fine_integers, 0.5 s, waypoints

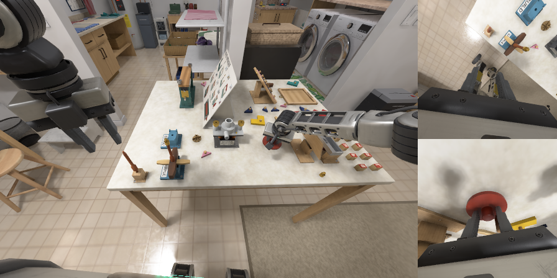R 601 -273 24, 39 -16 -91, 39 92 0, 36. L 302 243 313, 0 0 -100, 50 -86 0, 41. Base. Head 4 48. Camera 119 6 543, 67 5 -74, 7 -100 0
60118,-27344,2362,5372,26580,-1172,3638,30194,24340,31345,30311,8209,21,4075,0,0,0,708,8373

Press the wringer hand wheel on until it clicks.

60114,-27342,4060,5380,26578,-1177,35,30192,24337,31345,30311,8209,20,4075,-5,0,-3,713,8368
